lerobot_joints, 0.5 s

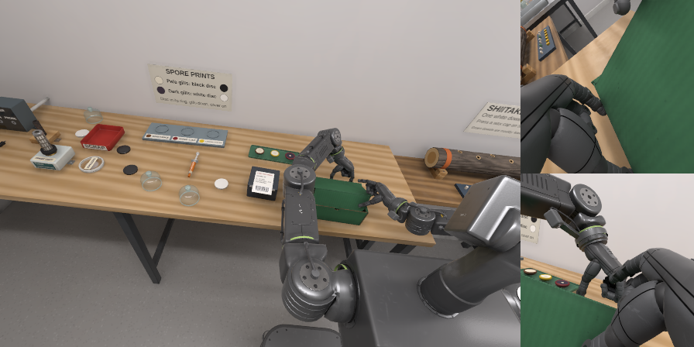R joints 92 55 -110 136 -7 -49 129, 484 -50 140, 38 62 -68, 86 3 51, 54, tips 13 -5 105, 13 86 105, 5 37 62, -8 33 56, -18 32 50. L joints 85 5 -83 37 118 -79 -63, 599 -16 80, -15 1 -99, 6 100 0, 43, tips 12 -1 104, 12 -77 105, 5 -36 62, -8 -34 56, -18 -33 50. Torso joints 666. Base. Camera -116 341 784, 71 -2 -71, 6 -99 9
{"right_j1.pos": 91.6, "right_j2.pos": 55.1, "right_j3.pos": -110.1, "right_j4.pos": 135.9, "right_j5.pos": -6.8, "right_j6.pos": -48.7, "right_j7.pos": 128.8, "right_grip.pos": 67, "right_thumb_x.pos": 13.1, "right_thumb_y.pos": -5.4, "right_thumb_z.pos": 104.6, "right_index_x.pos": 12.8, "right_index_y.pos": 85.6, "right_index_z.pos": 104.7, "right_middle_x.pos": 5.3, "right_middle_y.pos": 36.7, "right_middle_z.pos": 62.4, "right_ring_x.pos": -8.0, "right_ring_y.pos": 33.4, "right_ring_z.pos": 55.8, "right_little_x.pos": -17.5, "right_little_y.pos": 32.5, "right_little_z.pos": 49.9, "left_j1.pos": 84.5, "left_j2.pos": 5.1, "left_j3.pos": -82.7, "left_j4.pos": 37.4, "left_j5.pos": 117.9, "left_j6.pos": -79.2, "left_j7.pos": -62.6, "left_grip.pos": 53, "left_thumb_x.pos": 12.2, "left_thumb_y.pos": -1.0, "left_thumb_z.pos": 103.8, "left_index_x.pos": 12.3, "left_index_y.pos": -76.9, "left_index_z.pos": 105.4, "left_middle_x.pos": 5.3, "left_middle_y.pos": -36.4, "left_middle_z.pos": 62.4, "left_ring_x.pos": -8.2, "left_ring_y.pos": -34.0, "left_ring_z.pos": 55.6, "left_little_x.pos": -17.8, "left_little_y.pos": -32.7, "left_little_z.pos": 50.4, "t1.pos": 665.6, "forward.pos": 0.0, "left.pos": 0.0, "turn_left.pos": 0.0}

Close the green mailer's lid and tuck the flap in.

{"right_j1.pos": 113.0, "right_j2.pos": 51.5, "right_j3.pos": -123.0, "right_j4.pos": 133.0, "right_j5.pos": 40.3, "right_j6.pos": -39.5, "right_j7.pos": 112.7, "right_grip.pos": 68, "right_thumb_x.pos": 12.2, "right_thumb_y.pos": -6.8, "right_thumb_z.pos": 104.5, "right_index_x.pos": 12.8, "right_index_y.pos": 85.5, "right_index_z.pos": 104.7, "right_middle_x.pos": 5.4, "right_middle_y.pos": 36.8, "right_middle_z.pos": 62.2, "right_ring_x.pos": -8.0, "right_ring_y.pos": 32.8, "right_ring_z.pos": 55.7, "right_little_x.pos": -17.2, "right_little_y.pos": 32.5, "right_little_z.pos": 49.8, "left_j1.pos": 85.1, "left_j2.pos": 5.2, "left_j3.pos": -84.3, "left_j4.pos": 37.3, "left_j5.pos": 119.5, "left_j6.pos": -78.7, "left_j7.pos": -62.8, "left_grip.pos": 53, "left_thumb_x.pos": 12.4, "left_thumb_y.pos": -1.5, "left_thumb_z.pos": 104.0, "left_index_x.pos": 13.0, "left_index_y.pos": -77.7, "left_index_z.pos": 105.5, "left_middle_x.pos": 5.3, "left_middle_y.pos": -36.5, "left_middle_z.pos": 62.9, "left_ring_x.pos": -8.0, "left_ring_y.pos": -34.0, "left_ring_z.pos": 56.0, "left_little_x.pos": -17.5, "left_little_y.pos": -32.8, "left_little_z.pos": 50.7, "t1.pos": 665.3, "forward.pos": 0.2, "left.pos": 0.2, "turn_left.pos": 0.0}
